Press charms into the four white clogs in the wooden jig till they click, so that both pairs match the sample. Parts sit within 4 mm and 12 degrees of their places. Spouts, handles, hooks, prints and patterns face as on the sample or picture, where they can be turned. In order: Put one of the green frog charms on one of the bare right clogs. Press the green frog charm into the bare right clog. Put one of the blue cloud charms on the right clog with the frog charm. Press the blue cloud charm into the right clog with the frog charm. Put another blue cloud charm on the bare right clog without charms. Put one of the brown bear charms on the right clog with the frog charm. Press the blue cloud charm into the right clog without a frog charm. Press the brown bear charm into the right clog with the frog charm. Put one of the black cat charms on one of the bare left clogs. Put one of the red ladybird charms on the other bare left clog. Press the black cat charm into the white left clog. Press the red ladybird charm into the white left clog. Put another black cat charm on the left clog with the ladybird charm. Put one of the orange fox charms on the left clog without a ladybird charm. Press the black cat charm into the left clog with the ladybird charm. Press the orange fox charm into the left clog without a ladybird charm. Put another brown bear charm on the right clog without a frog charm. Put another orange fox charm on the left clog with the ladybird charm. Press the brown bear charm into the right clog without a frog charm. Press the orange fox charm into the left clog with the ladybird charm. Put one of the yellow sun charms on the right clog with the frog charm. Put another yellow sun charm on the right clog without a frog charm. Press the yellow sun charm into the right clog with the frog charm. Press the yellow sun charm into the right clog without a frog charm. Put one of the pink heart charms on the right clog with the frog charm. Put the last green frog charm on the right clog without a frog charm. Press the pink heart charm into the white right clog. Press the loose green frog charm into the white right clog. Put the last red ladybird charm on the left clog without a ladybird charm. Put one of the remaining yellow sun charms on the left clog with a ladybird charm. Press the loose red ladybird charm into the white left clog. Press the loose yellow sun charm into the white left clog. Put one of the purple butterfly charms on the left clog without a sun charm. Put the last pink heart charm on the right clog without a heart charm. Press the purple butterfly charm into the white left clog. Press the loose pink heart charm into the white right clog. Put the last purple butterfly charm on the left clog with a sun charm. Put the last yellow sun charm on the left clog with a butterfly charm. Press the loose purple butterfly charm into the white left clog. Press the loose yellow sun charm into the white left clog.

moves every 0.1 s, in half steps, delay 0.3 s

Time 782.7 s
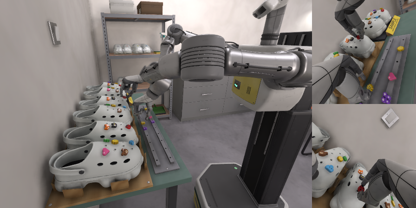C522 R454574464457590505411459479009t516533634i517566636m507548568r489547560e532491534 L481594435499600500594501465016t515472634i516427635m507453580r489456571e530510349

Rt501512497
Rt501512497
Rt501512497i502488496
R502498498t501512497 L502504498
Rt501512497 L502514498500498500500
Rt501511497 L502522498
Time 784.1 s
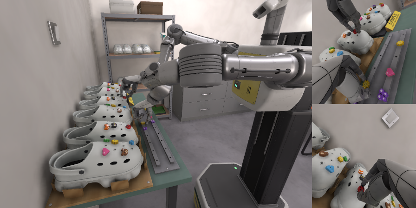C522 R454574463457590505411459479009t516532634i517566635m507548568r489547560e532491533 L481601434499600500594501467010t515469634i516431636m507453580r489456571e529514349

L502484500t500494499i501508498m500500498r500500498
L500466498498500502500t501490497i502512496m500500496r500500497
L499448494495498503500t501489497r500500497
L493434484489498504500t501487497i502512497m500500497r500500497
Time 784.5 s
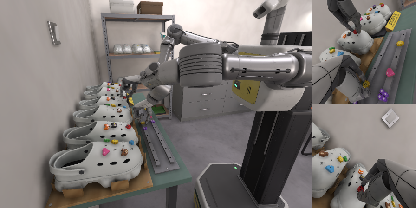C522 R454574463457590505411459479009t516533634i517566636m507548568r489547560e532491533 L481599434499600500594501467009t515468634i517433636m507453579r489456570e529513349

L484426468482498507500t501487497m500500497r500500497e509440504
L476428453476496510500t501487497m500500497r500500497
L472440444471494511500t501488496m500500497r500500497
L467452439470494511500t501488497m500500497r500499497
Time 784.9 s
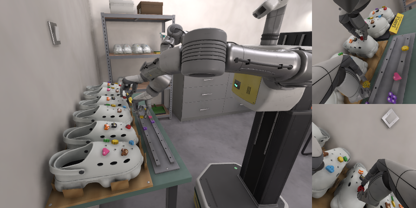C522 R454574463457590505411459479009t516533634i517566636m507548568r489547560e532491533 L478584429494599490595502468008t516467634i517433636m507453575r489456566e531503349

L464460434470496511500
L464468434471496511500t501488497m500500497r500499497
L467476437476496510500
L472486444482496509500t501488497m500500497r500499498
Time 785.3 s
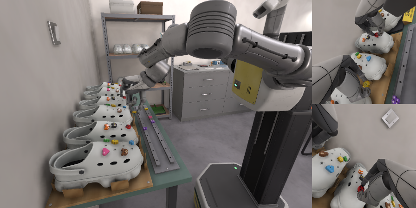C522 R454574463457590505411459479009t516533634i517566636m507548568r489547560e532491533 L471575416488595471596503471008t516467634i517433636m507453572r489456563e533493349

L476494453489498506500
L484500466493500503500
L492506480496500501500t501488497m500498499r500499499
L498506491
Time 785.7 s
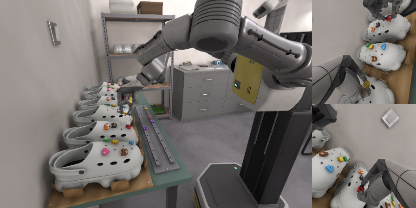C522 R454574463457590505411459479009t516533634i517566636m507548568r489547560e532491533 L464572403484589458596505473008t516467634i517433636m507453569r489454561e535490347

L502502498498500502500
hold
hold
hold
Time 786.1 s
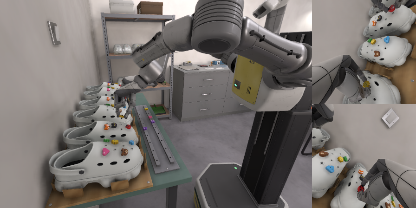C522 R454574463457590505411459479009t516533634i517566636m507548568r489547560e532491533 L463573400483588456596505472009t516467634i517433636m507451568r489454560e535491347

hold
R498506500500508502500 L499504496504502503500
R496512501498514502500 L498510491507502503500
R494514501498510502500 L498514487506502503500
R494512501500506502500 L500514490504502503500
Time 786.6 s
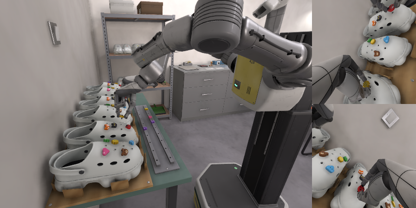C522 R453574463456590506411458482009t516533634i517566636m507548568r489547560e532492532 L463573400482588456596506472009t516467634i517433636m507451568r489453560e535491346

R496510501 L499510494
R498506500 L501504496
hold
L502500500
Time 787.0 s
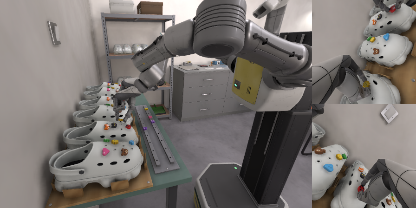C522 R451578464456590508410457487009t516533634i517566636m507548568r489547560e530495531 L462577398480589459595508471009t516467634i517434636m507451568r489453560e535493344

hold
hold
Rt502509498i501491497 Lt502491498i501509497
R502500500500500502500t500503499i500497499 Lt500497499i500503499
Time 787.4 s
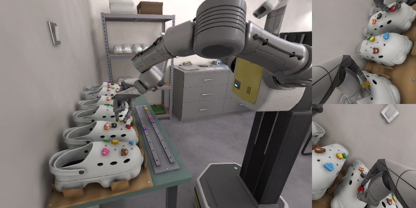C522 R451578463456590508411457487009t516533634i517566636m507548568r489547560e530495530 L462577398480589459595508471009t516467634i517434636m507451568r489453560e535493344

Rt500499500i500501500 Lt500501500i500499500
hold
Rt500499500i500501500 Lt500501500i500499500
Rt500499500 Lt500501500i500499500
R502496498t500497500i500503500 L502496500t500503500i500497500
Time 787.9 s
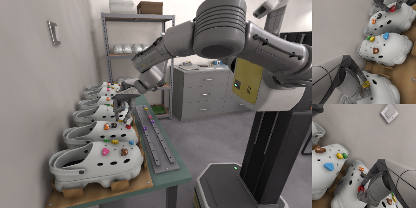C522 R451578463455589508411457487011t515531634i517568636m507548568r489547560e530495531 L462577398480589459595508471011t515469634i517432636m507451568r489453560e535493344

R504492499t499496500i500504500e500492492 L504492503t499504500i499495500m500501503r500501503
R511480498499500504500t500497500i500504500m500500502r500499502 L507482507499502504500t499503500m500501504r500501505
R513472498498498510500t500499500m500499506r500498505 L506472511499504508500t500501500i499498500m500502508r500501507
R496468499497498514500t500501500m500498508r500499506 L487474514498504510500t500499500i500500499m500501504r500501506
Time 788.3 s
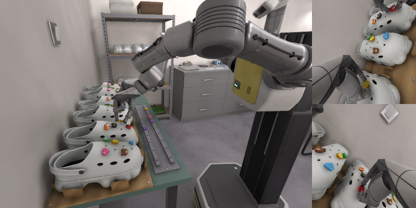C522 R451578463455589508411457487014t515529634i517570636m507548568r489547560e530494530 L462577398480589459595508471014t515471634i517430636m507451568r489454560e535493344

R478472500497498516500i499500500m500498508r500499506 L471484513500504510500t500498500m500502505r500501505
R480484500498498510500m499500506r500499505 L476494508500504508500m500501504r500502504
Rt500501500r500498504 Lr500501503
Rr500499503
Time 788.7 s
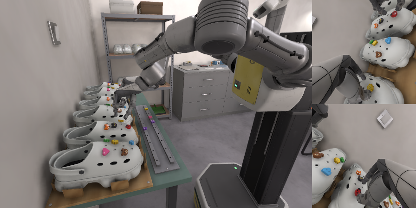C522 R451572463449586506415450487016t515528634i517573636m507547574r489545565e531494532 L460572401474588459594513469016t515472634i516427636m507453575r489455568e535492345

R504496499m500500502 L504496499500500500500m500499502
Rm500500502r500500501 Li500501500
hold
hold
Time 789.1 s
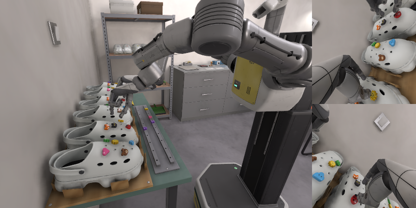C522 R449571463446584505416447486015t515529634i516573636m507547578r489544570e531495532 L457572402471587460593516467014t515471634i516427635m507454578r489456571e535492345

hold
R500504500 L503506496
R496512499 L501512492
R496518499 L500516490
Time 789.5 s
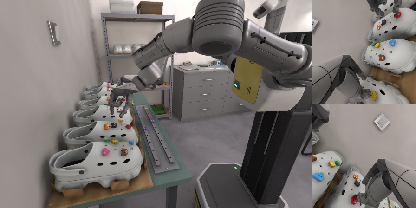C522 R449571463446584505416447486015t515529634i516573636m507547580r489544571e531495532 L457572402471587460593515467014t515471634i516427635m507453580r489456571e535492345

R496516501e492514490 L500516490
R493524503e493516495 L500522488t500501500
R489528502e491522492 L497528485
R489528502t499496501 Lt499504501
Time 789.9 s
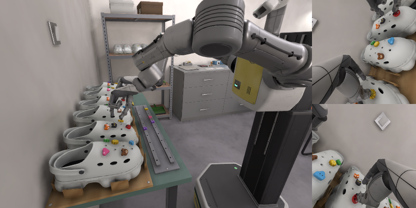C522 R448573463446584505416447486014t515531634i516573636m507547580r489544571e530497532 L457573401471587460593516467013t515470634i516428635m507453580r489456571e535493345

Lt499506502
Rt499493502 Lt499507502
Rt498492502 Lt499508502
R488524500i500499499 L494524491t499509502
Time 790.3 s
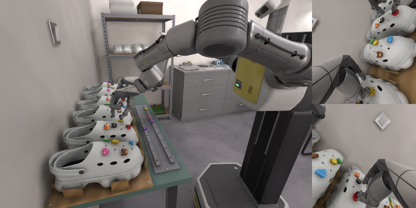C522 R449573463446584505416447486011t516534633i516573636m507547580r489544571e529498531 L458574400471587460593515467010t516467633i516428635m507453580r489456571e535494345

R492516499t498491503 L495516495t498510502
R496508499t498490503 L498506500
R505492497t498490503 L503490507t498511502
R515480495t498490502 L512474510502498500500t498510502
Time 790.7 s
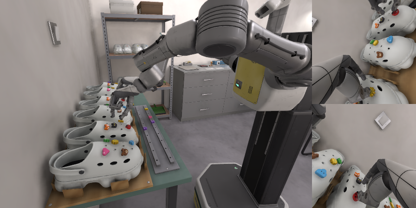C522 R449573463447584505416448486011t516533633i516572635m507547580r489544571e529497531 L458574400472587460593515467011t516467633i516428635m507453580r489456571e535494345

R532478490500500500500e505480497 L538468503506494501500
R548484481499498496500t500501499e503478493 L563474492510490500500t501497500
R563502469500496488500t501505499e500484490 L575488480515484497500t501494499
R568518462500494480500t501506499e497486483 L577498472520478494500t501494499
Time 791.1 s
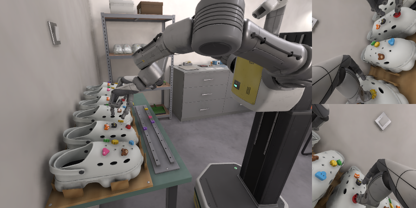C522 R451571462447585505416448486021t514523636i516572635m507547580r489544571e531494532 L460571401473588461594515470021t514478635i516428635m507453580r489456571e536490344

R567528460499494473500t501504499e496486479 L573504471522474492500
R567530460500494469500e496486477 L568508472522474492500
R567530460500492469500e495488475 L566508474522474492500t500499500
R566532462500492469500e495490475 L564508473522474492500
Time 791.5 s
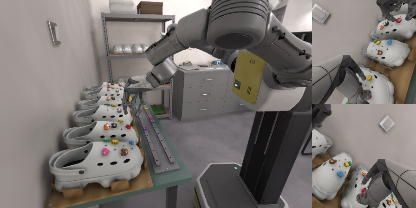C522 R466574455459591502410460483016t515528635i516572635m507547580r489544571e531490530 L477570397481594470598515486016t515472634i516428635m507453580r489456571e542488335

R564536461500492469500e491496470 L566510472522476492500
R562538463499494471500e489500470 L566514472522476492500
R557538466499494475500e489506471 L566516472520476492500
R550536471499496482500 L566518474518480493500
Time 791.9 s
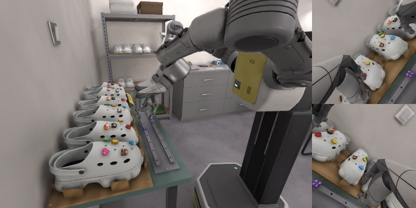C522 R481582446481598500404482478015t515529634i516572635m507547580r489544571e530487524 L492572391490598484599511507015t515472634i516428635m507453580r489456571e548489325

R539532479500498488500 L557518478513486494500
R529528485500498492500 L546520482509490496500
R518520491499498494500 L528518491505492497500
R509514496 L513512496502496498500
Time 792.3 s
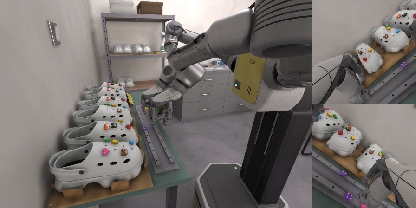C522 R493591439496600500403496475015t515529634i516572635m507547580r489544571e528489519 L507576385496600497597504524015t515472634i516428635m507453580r489456571e554492316

R504506501 L506506499
L504502501
hold
hold
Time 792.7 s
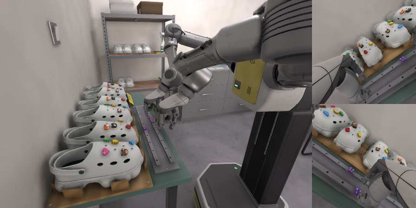C522 R494594438499600500403499474015t515529634i516572635m507547580r489544571e526492517 L509579384497600499596503526015t515472634i516428635m507453580r489456571e556494314

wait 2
L502498502
R501498504 L501498504
hold
R502500502
hold
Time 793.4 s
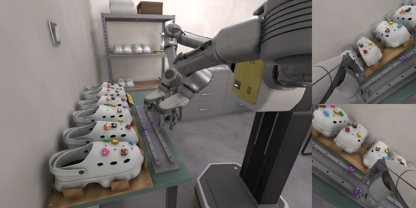C522 R494594438498600500403498474015t515529634i516572635m507547580r489544571e527492518 L509579385497600499596503526015t515472634i516428635m507453580r489456571e555494315

hold
R502508500
R502520500500502500500
R502526500e491518492
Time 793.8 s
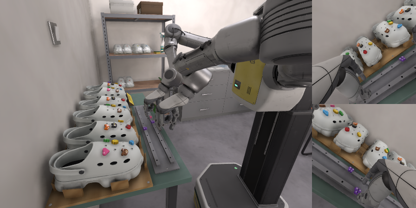C522 R494594438498600500403498474015t515529634i516572635m507547580r489544571e527492518 L509579385497600499596503526015t515472634i516428635m507453580r489456571e555494315

R502524502500502500500t500501500
R502518500t501504500i500497500
R502510500
R502504502t501504500i500497500
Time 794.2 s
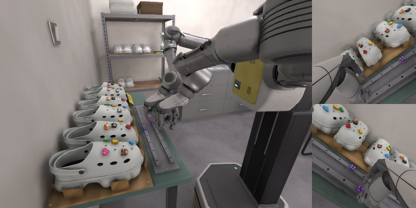C522 R494599438499600500403499475014t515529634i516572635m507547580r489544571e525496516 L509579385497600499596503526015t515472634i516428635m507453580r489456571e555494315

Rt501504500i500496500
hold
R502496500t500499500i500496500
R502488500t500502499i500498499
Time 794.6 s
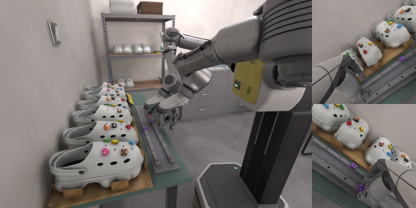C522 R494601438499600500403499476008t516534634i517569635m507547580r489544571e525497516 L509579385497600499596503526015t515472634i516428635m507453580r489456571e555494315

R502478502t501507498i501494498m500500498r500500499
R497468507498500500500t501512497i501492497m500500496r500500497
R488460512496500501500t501512497i501491498 L502498502
R469454525493500503500t501511497m500500497r500500497e518472532 L500500512
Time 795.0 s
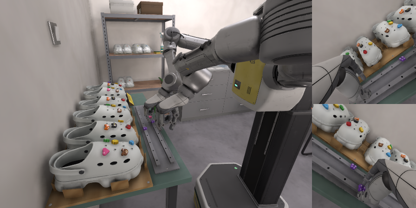C522 R494599438499600500403499476007t516534634i517567635m507547580r489544571e525496517 L509579385497600499596503526015t515472634i516428635m507453580r489456571e555494315

R450452537491500502500t501510497i502490497m500500497r500500497 L496500524e480498521
R436450549487500504500t501509497m500500497r500500497 L489502545e462500542
R431452554485500505500t500509498m500500497r500500497 L485506566e446508559
R426454557480500506500t500510497m500500497r500501497 L480510586500500500500e436512578
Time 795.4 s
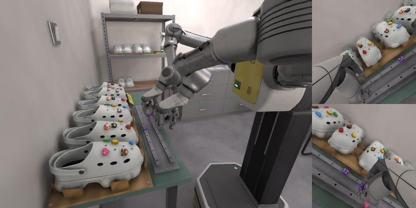C522 R487589443497600495403496476006t516536634i517567635m507547576r489544567e529490524 L509579387497600499597503526015t515472634i516428635m507453580r489456571e553493317

R424456555478500506500t501510497i501491497m500500497r500501497 L476512595
R424456555478498506500t501511497m500500497r500501497 L477512599
R425458553478498508500t501510497m500500497 L477514598
R425460553478500508500 L477516598
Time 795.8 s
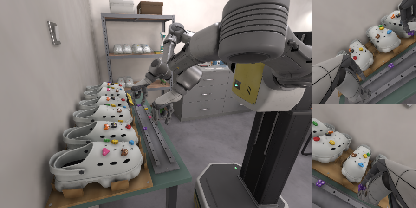C522 R471579454494598482403489477006t516535634i517567635m507547572r489545563e535490539 L504582404498600499596503526015t515472634i516428635m507453580r489456571e540495333

R423464553478500508500t501510497m500501498r500501499 L475516597
R419468550480500508500 L476518595
R420472548482500507500 L476518593
R423478540485502505500 L480518586
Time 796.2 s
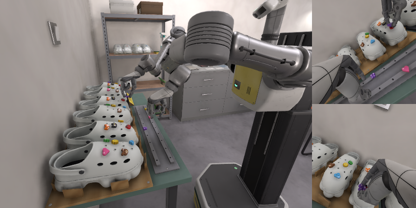C522 R453571465489593466404481478006t516536634i517567635m507547569r489545561e539495548 L498585426498600499596502526015t515472634i516428635m507453580r489456571e530500354

R431488530489502506500 L482520574
R444502516491500504500 L485520558
R458512504 L490518543
R478516496498502502500 L496514524
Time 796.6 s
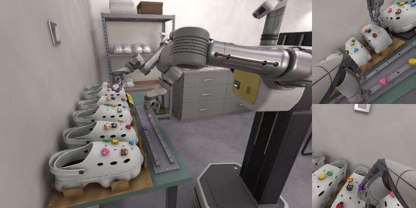C522 R435566474486588455405475480006t516536634i517567635m507548568r489546561e537500547 L493590445498600498596502526015t515472634i516428635m507453580r489456571e525506373

R493512493 L498510510
R501506494 L501506504
R503500496500500502500
hold
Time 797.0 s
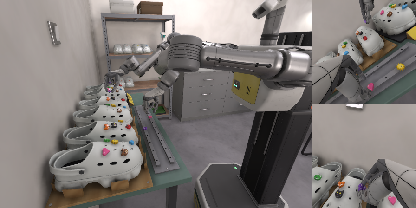C522 R429569474485587453405474481006t516536634i517567635m507548568r489546561e534504544 L491594452498600499596503526015t515472634i516428635m507453580r489456571e524510380

hold
hold
hold
R503498496 L503496496
